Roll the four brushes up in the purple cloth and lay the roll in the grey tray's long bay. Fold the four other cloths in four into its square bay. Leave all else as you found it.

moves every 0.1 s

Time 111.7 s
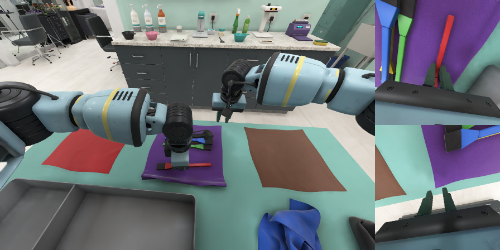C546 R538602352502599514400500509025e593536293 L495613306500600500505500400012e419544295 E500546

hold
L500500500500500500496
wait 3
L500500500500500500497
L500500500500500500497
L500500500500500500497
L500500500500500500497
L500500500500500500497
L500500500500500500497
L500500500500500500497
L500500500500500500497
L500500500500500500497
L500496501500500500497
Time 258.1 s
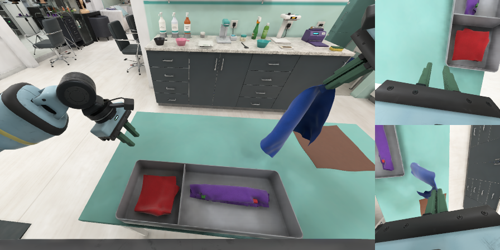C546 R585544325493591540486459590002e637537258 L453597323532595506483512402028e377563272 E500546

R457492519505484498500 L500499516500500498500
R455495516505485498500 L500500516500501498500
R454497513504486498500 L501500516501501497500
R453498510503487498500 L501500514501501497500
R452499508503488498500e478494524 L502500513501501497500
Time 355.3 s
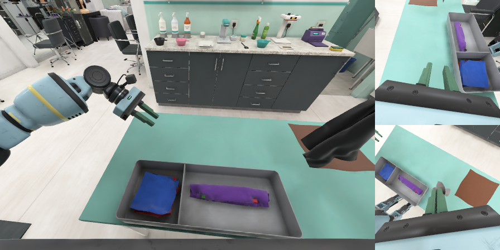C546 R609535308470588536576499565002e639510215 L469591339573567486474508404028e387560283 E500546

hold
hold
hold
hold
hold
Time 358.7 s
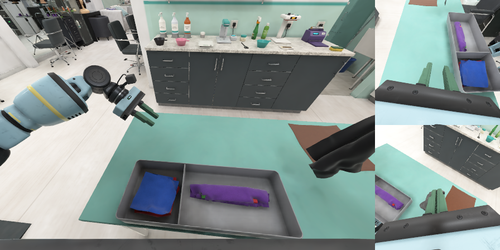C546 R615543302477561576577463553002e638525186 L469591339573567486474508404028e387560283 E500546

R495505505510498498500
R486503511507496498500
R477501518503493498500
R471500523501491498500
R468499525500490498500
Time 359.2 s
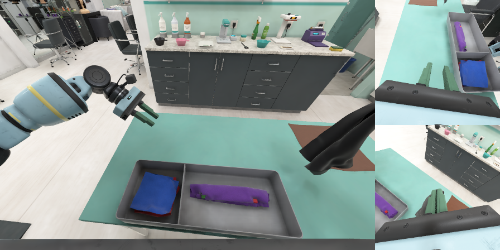C546 R607544309472553580570455555002e640527192 L469591339573567486474508404028e387560283 E500546

R467499524499489498500
R466499522499489498500
R466498522500490497500
R466498521500489497500
R466498520499489497500
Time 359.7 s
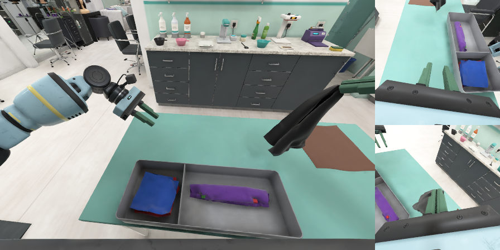C546 R589543321459556572555453569002e647537218 L469591339573567486474508404028e387560283 E500546

R465498519499488497500
R464499517499488496500e488538568
R463498515498488495500e482527564
R463497514497488495500e478515559
R464497512496488495500
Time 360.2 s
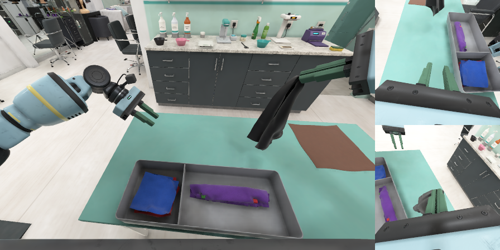C546 R569542330449562559535452581002e640554253 L469591339573567486474508404028e387560283 E500546

R465498511496488494500
R467498510495489494500
R469497509495489494500
R471497508494490493500
R471497507494490493500
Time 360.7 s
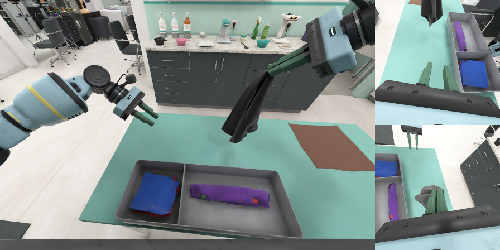C546 R552541335446573541512458590002e625552276 L469591339573567486474508404028e387560283 E500546

R472497506494490493500
R474497505494490493500
R475496503494491493500
R475496502494491493500
R478497501495491494500
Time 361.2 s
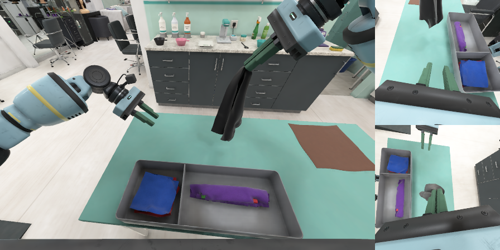C546 R538539337450584523490468594002e609545289 L469591339573567486474508404028e387560283 E500546

R481498501495493495500e479484512
R487498500496495496500e488484506
R491498500498496497500e491487504
R496499500e497494501
hold
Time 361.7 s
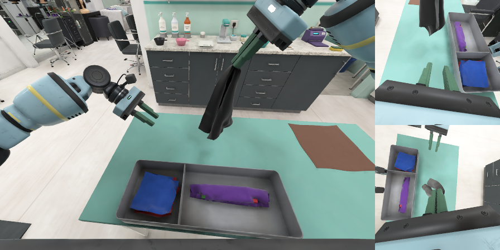C546 R531538338454588513479475595002e602538293 L469591339573567486474508404028e387560283 E500546

R500500500499500500500
R500500500
hold
hold
hold
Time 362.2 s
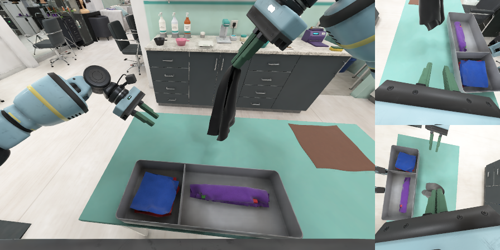C546 R532538338454588513479476595002e602538293 L469591339573567486474508404028e387560283 E500546

hold
hold
hold
hold
hold
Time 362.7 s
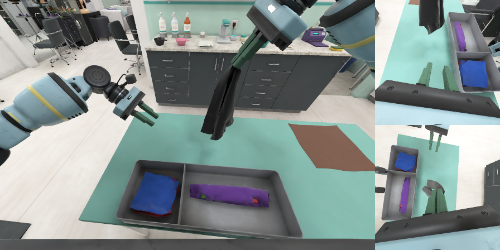C546 R532538338454588513479476595002e602538293 L469591339573567486474508404028e387560283 E500546

hold
hold
hold
hold
hold
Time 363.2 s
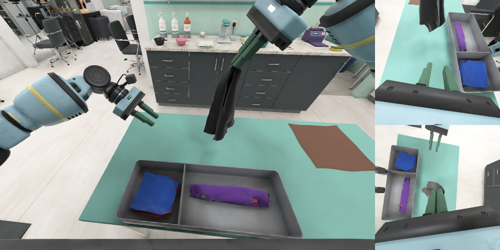C546 R532538338454588513479476595002e602538293 L469591339573567486474508404028e387560283 E500546

hold
hold
hold
hold
hold
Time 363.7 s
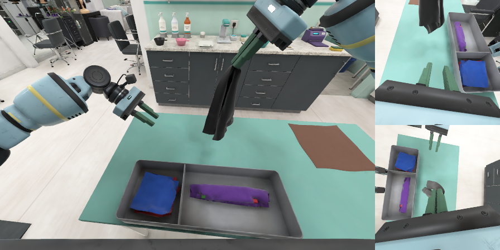C546 R532538338454588513479476595002e602538293 L469591339573567486474508404028e387560283 E500546

hold
hold
hold
hold
hold
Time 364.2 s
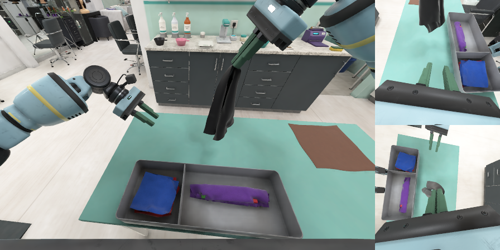C546 R532538338454588513479476595002e602538293 L469591339573567486474508404028e387560283 E500546

hold
hold
hold
hold
hold
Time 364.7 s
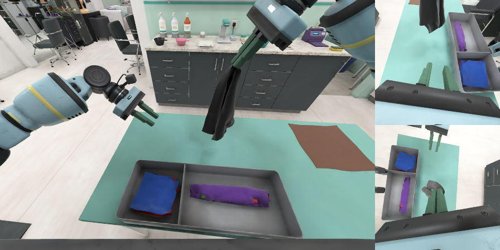C546 R532538338454588513479476595002e602538293 L469591339573567486474508404028e387560283 E500546

hold
hold
hold
hold
hold
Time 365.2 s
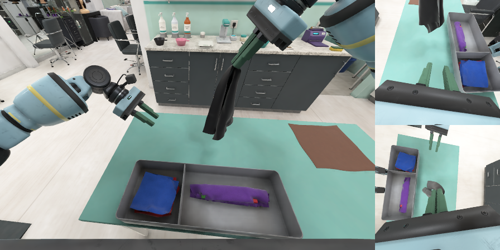C546 R532538338454588513479476595002e602538293 L469591339573567486474508404028e387560283 E500546

hold
hold
hold
hold
hold
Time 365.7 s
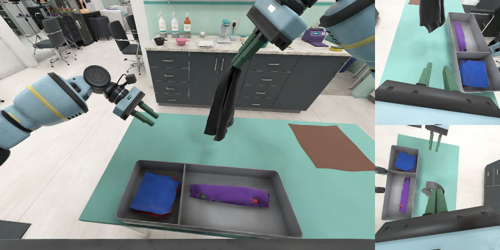C546 R532538338454588513479476595002e602538293 L469591339573567486474508404028e387560283 E500546

hold
hold
hold
hold
hold
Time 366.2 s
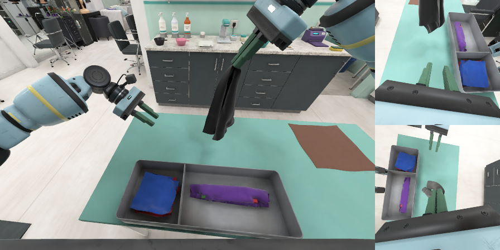C546 R532538338454588513479476595002e602538293 L469591339573567486474508404028e387560283 E500546

hold
hold
hold
hold
hold
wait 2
